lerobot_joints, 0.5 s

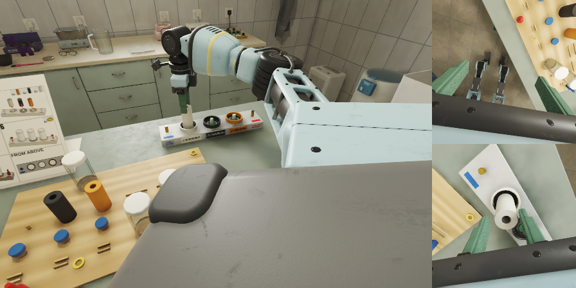R joints 104 77 -73 66 85 -97 -28, 453 -658 131, -1 0 -100, 29 -96 0, 48. L joints 125 3 -67 84 -80 114 -94, 431 -34 318, 0 0 -100, 0 -100 0, 110. Torso joints 432. Base. Head -70 40. Camera 129 -80 503, 26 -72 -64, -94 -34 0
{"right_j1.pos": 104.3, "right_j2.pos": 76.5, "right_j3.pos": -72.9, "right_j4.pos": 65.9, "right_j5.pos": 84.7, "right_j6.pos": -96.9, "right_j7.pos": -27.9, "right_grip.pos": 44, "left_j1.pos": 125.5, "left_j2.pos": 2.9, "left_j3.pos": -67.2, "left_j4.pos": 84.0, "left_j5.pos": -79.8, "left_j6.pos": 114.1, "left_j7.pos": -94.3, "left_grip.pos": 100, "t1.pos": 432.5, "forward.pos": 0.0, "left.pos": 0.0, "turn_left.pos": 0.0, "pan.pos": -70.0, "tilt.pos": 39.8}

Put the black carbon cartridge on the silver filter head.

{"right_j1.pos": 109.0, "right_j2.pos": 72.6, "right_j3.pos": -73.5, "right_j4.pos": 78.6, "right_j5.pos": 86.3, "right_j6.pos": -101.9, "right_j7.pos": -10.7, "right_grip.pos": 49, "left_j1.pos": 125.6, "left_j2.pos": 2.9, "left_j3.pos": -67.1, "left_j4.pos": 84.0, "left_j5.pos": -79.8, "left_j6.pos": 114.2, "left_j7.pos": -94.3, "left_grip.pos": 100, "t1.pos": 431.9, "forward.pos": -0.1, "left.pos": 0.2, "turn_left.pos": 0.0, "pan.pos": -69.9, "tilt.pos": 39.9}
